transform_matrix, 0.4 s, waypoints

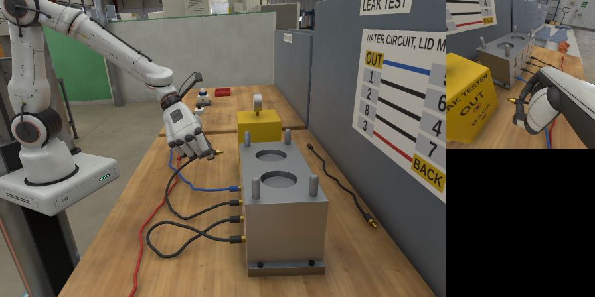R 599 192 87, 36 31 -88, 57 -82 -5, 0, tips 24 50 154, 26 80 156, 9 61 92, -14 58 83, -30 58 75. Base. Camera 1045 -530 464, -45 81 -38, 88 47 -6
matrix: 0.735 0.575 0.359 0.599 0.489 -0.817 0.306 0.192 0.469 -0.050 -0.882 0.087; gripper: 0.000; thumb: 0.024 0.050 0.154; index: 0.026 0.080 0.156; middle: 0.009 0.061 0.092; ring: -0.014 0.058 0.083; little: -0.030 0.058 0.075
base: 0.000 0.000 0.000

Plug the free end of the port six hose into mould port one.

matrix: 0.808 0.484 0.336 0.624 0.388 -0.867 0.313 0.086 0.443 -0.123 -0.888 0.125; thumb: 0.027 0.067 0.146; index: 0.029 0.064 0.147; middle: 0.009 0.064 0.089; ring: -0.015 0.060 0.080; little: -0.030 0.059 0.072
